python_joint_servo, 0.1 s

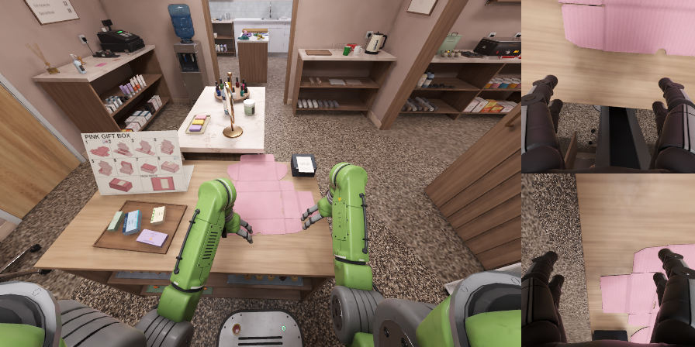R joints 8 -36 92 61 110 159 12, 426 -247 98, 0 0 -100, 0 100 0, 126, tips 18 -73 147, 18 73 147, -18 73 147, -18 -73 147. L joints -18 -48 94 71 109 160 -141, 376 103 98, 0 0 -100, 4 -100 0, 126, tips 18 74 147, 18 -74 147, -18 -74 147, -18 74 147. Torso joints 660. Base. Camera 112 -2 707, 69 -1 -73, -2 -100 0
right.servo_j([0.143, -0.632, 1.601, 1.068, 1.926, 2.775, 0.213])
right.gripper.move(0.126)
right.move_thumb(0.018, -0.073, 0.147)
right.move_index(0.018, 0.073, 0.147)
right.move_middle(-0.018, 0.073, 0.147)
right.move_ring(-0.018, -0.073, 0.147)
left.servo_j([-0.310, -0.835, 1.643, 1.235, 1.902, 2.801, -2.465])
left.gripper.move(0.126)
left.move_thumb(0.018, 0.074, 0.147)
left.move_index(0.018, -0.074, 0.147)
left.move_middle(-0.018, -0.074, 0.147)
left.move_ring(-0.018, 0.074, 0.147)
torso.move(0.660)
base.move(0.000, 0.000, 0.000)

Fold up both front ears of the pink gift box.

right.servo_j([0.132, -0.614, 1.585, 1.064, 1.933, 2.778, 0.225])
right.gripper.move(0.110)
right.move_thumb(0.018, -0.061, 0.147)
right.move_index(0.018, 0.061, 0.147)
right.move_middle(-0.018, 0.061, 0.147)
right.move_ring(-0.018, -0.061, 0.147)
left.servo_j([-0.270, -0.807, 1.603, 1.259, 1.875, 2.841, -2.337])
left.gripper.move(0.111)
left.move_thumb(0.018, 0.062, 0.147)
left.move_index(0.018, -0.062, 0.147)
left.move_middle(-0.018, -0.062, 0.147)
left.move_ring(-0.018, 0.062, 0.147)
